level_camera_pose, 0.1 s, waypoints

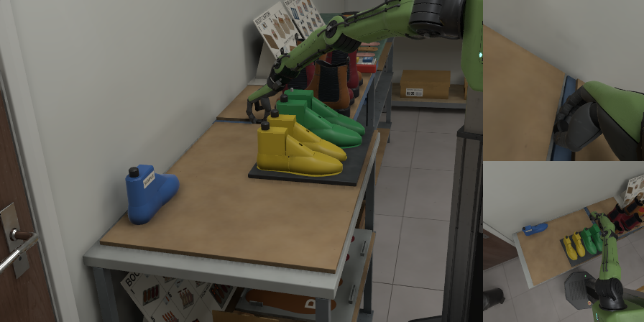R 15 729 1958, 0 100 1, -89 0 46, 17, tips 15 31 124, 24 63 126, 6 64 125, -10 41 59. Base. Camera 746, -3 41 91, 100 7 0
R504682740500600501411500546017t500500500i500500500m500500500r500500500 B500500500

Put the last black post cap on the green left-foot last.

R504673739500600500411500546003t501507499i499495499m500498499r500501499
